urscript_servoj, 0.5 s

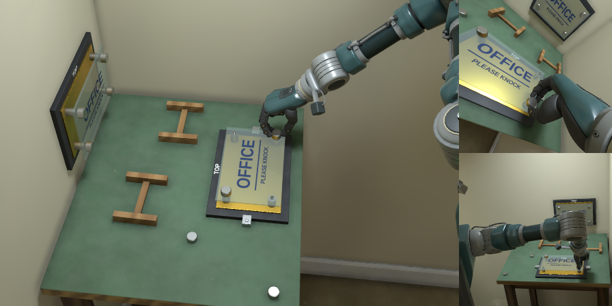R joints 59 120 -103 110 62 -12 36, 259 -569 908, 0 0 -100, 93 -36 0, 17, tips 15 31 124, 23 65 125, 6 60 126, -10 43 56, -22 42 51. Torso joints 748. Base. Camera 597 399 1919, -15 -67 -73, -98 21 1
servoj([1.0282, 2.0861, -1.7948, 1.9220, 1.0890, -0.2091, 0.6324])
rq_move(211)
set_thumb([0.015, 0.031, 0.124])
set_index([0.023, 0.065, 0.125])
set_middle([0.006, 0.060, 0.126])
set_ring([-0.010, 0.043, 0.056])
set_little([-0.022, 0.042, 0.051])
set_torso([0.748])
set_base([0.000, 0.000, 0.0000])

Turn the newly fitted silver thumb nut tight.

servoj([1.2253, 2.1079, -1.8919, 1.9810, 0.8245, -0.4089, 0.9630])
rq_move(251)
set_thumb([0.017, 0.045, 0.120])
set_index([0.022, 0.059, 0.123])
set_middle([0.005, 0.051, 0.121])
set_little([-0.021, 0.042, 0.051])
set_torso([0.749])
set_base([0.000, 0.000, -0.0003])
